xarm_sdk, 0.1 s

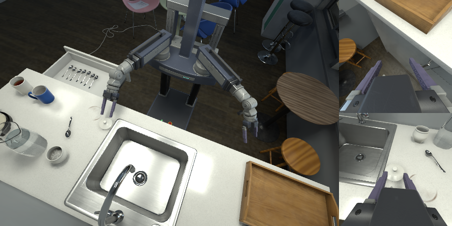R 645 -267 199, 79 7 -61, 8 -100 0, 45. L 418 609 163, 41 49 -76, 77 -64 0, 80. Camera 962 173 1043, -49 -10 -86, -36 93 10
right.set_servo_cartesian([644.7, -266.7, 199.3, 180.0, -52.1, 4.9])
right.set_gripper_position(478)
left.set_servo_cartesian([418.1, 608.9, 163.2, 180.0, -40.1, 50.0])
left.set_gripper_position(850)

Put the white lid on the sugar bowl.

right.set_servo_cartesian([668.7, -263.1, 186.5, 180.2, -48.1, 5.0])
left.set_servo_cartesian([418.6, 608.8, 163.0, 180.0, -40.1, 50.0])
